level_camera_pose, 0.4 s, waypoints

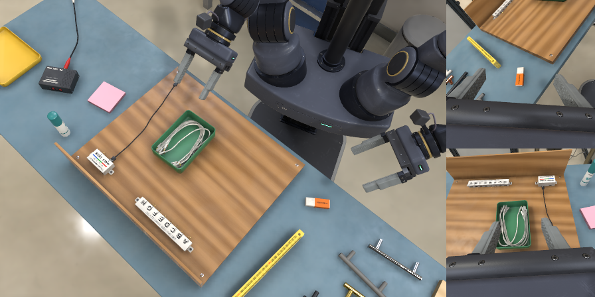R -45 710 491, -47 62 -63, -80 0 60, 66. L 352 748 306, -80 57 -18, 7 39 92, 110. Camera 870, 4 91 42, 100 -4 0
R489678373453562437420500560066 L588687327420557482507539592110

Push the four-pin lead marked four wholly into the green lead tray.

R490676375451560437421500562110
